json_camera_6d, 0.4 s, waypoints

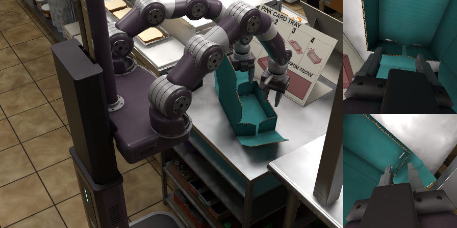R 374 -51 1810, 2 70 72, 87 34 -35, 36. L 290 -138 2026, 5 76 64, -98 16 -11, 77. Base. Camera 1287, -4 -77 -64
{"right": {"position": [0.374, -0.051, 1.810], "rotation": [0.486, -0.633, 0.603, 0.874, 0.340, -0.348], "gripper": 0.036}, "left": {"position": [0.290, -0.138, 2.026], "rotation": [0.186, 0.625, -0.758, -0.981, 0.160, -0.109], "gripper": 0.077}, "base": [0.000, 0.000, 0.000]}

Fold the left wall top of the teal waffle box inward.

{"right": {"position": [0.368, -0.032, 1.768], "rotation": [0.874, -0.392, 0.287, 0.483, 0.651, -0.585], "gripper": 0.035}, "left": {"position": [0.288, -0.133, 2.031], "rotation": [0.188, 0.623, -0.759, -0.981, 0.157, -0.114], "gripper": 0.077}, "base": [0.000, 0.000, -0.001]}
